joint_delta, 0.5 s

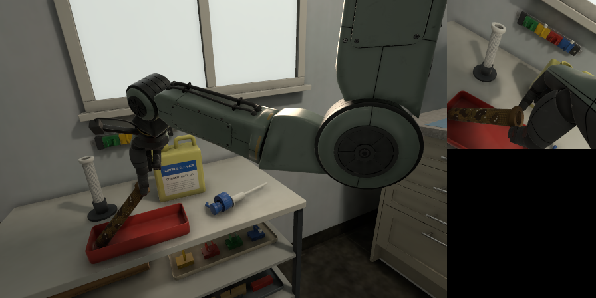R joints -19 -5 111 -18 -73 44, 538 120 155, 6 15 -99, 93 -37 0, 18, tips 19 31 148, 20 83 150, 8 53 76, -13 51 68. Torso joints 814. Camera 2 300 414, 71 -62 -33, -68 -73 -8

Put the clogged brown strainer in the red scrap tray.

R504489440443523489485t502517496i502483496m500500500r500500500
